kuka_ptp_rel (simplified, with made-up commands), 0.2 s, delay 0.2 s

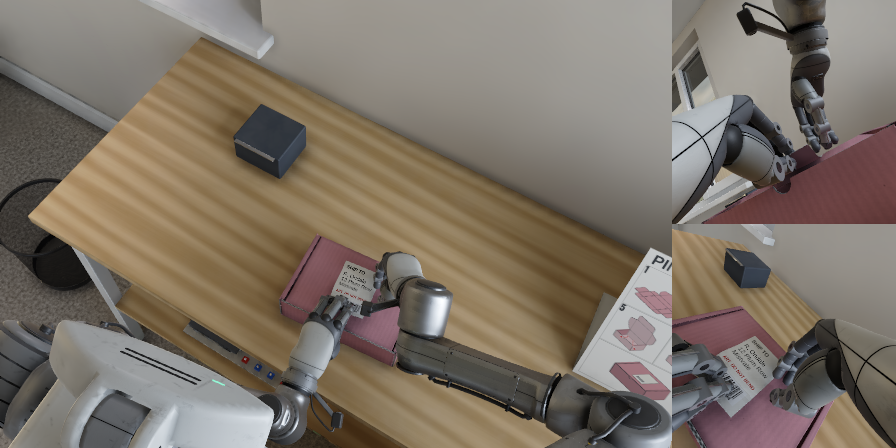R joints 59 51 -91 120 19 -49 86, 556 -61 97, -4 16 -99, 90 43 3, 13, tips 16 36 134, 25 65 136, 7 65 136, -12 66 132. L joints 17 19 -75 115 102 85 -95, 490 -16 94, 89 1 -45, -45 -7 -89, 0, tips 18 -45 133, 25 -55 135, 7 -57 134, -12 -53 130. Torso joints 755. Base. Camera 1 -203 1323, 46 20 -87, 45 -89 3

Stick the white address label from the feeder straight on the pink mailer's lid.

R: PTP_REL {A1 0.14, A2 0.60, A3 -0.91, A4 -0.38, A5 -0.75, A6 1.19, A7 0.59}
R: GRIP(13.0)
L: PTP_REL {A1 0.35, A2 0.08, A3 0.47, A4 1.49, A5 0.64, A6 0.05, A7 -1.54}
